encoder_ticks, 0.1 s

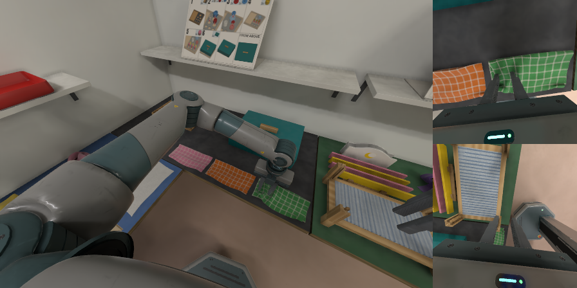R joints 111 79 -98 135 -77 95 -22, 392 -390 981, 0 3 -100, -98 21 1, 36. L joints 85 5 -105 103 -102 76 88, 493 -87 774, 5 -2 -100, -21 -98 1, 32. Torso joints 646. Base. Head 18 45. Camera 132 22 1373, 67 22 -71, 31 -95 0
3315,2949,932,3582,1169,3129,1801,36,3018,2107,858,3219,893,2912,3048,32,646,0,0,2048,2252,2560

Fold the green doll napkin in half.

3315,2948,932,3581,1170,3130,1801,36,3017,2114,856,3222,891,2910,3045,36,646,0,0,2048,2253,2560
